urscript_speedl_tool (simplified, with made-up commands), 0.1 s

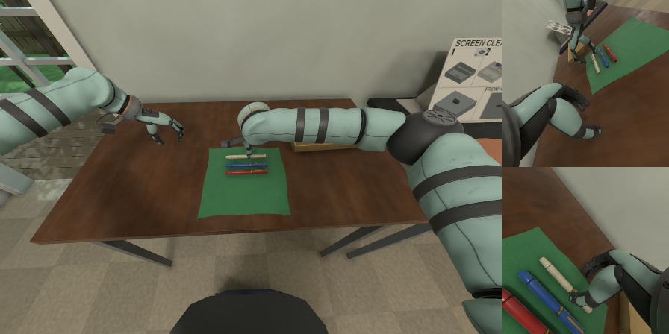R -7 409 391, 0 100 0, -12 0 99, 40, tips 12 13 104, 18 65 105, 4 66 105. L -253 371 389, 0 100 0, -93 0 -38, 40, tips 12 -14 105, 17 -66 105, 3 -66 105. Base. Head -2 38. Camera 454, 1 79 61, 100 -1 0

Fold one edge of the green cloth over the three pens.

right: speedl(in_tool([-0.052, 0.007, -0.020, -0.01, 0.04, -0.70]), a=5)
right: rq_move(128)
right: set_thumb([0.000, 0.000, 0.000])
right: set_index([0.000, 0.000, 0.000])
right: set_middle([0.000, 0.000, 0.000])
left: speedl(in_tool([0.000, 0.000, 0.000, 0.00, 0.00, 0.00]), a=5)
left: rq_move(129)
left: set_thumb([0.000, 0.000, 0.000])
left: set_index([0.000, 0.000, 0.000])
left: set_middle([0.000, 0.000, 0.000])
set_base([0.000, 0.000, 0.00])
set_head([0.00, 0.00])
